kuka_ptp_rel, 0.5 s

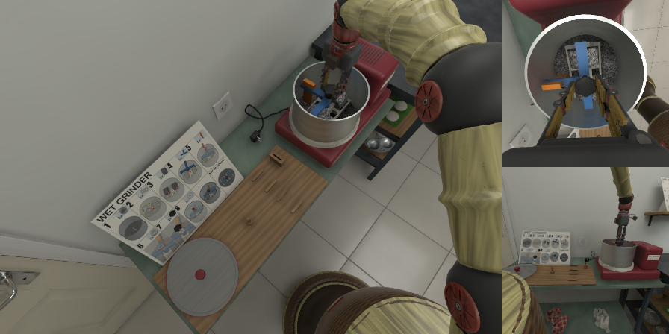R joints 34 48 12 59 0 61 -129, 670 -427 243, 1 0 -100, -100 -9 -1, 41. Torso joints 267. Base. Camera 345 84 951, 36 -18 -91, -63 -77 -10

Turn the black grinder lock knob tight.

PTP_REL {A1 -0.03, A2 0.10, A3 0.21, A4 -0.49, A5 -0.08, A6 0.41, A7 57.28}
GRIP(33.6)
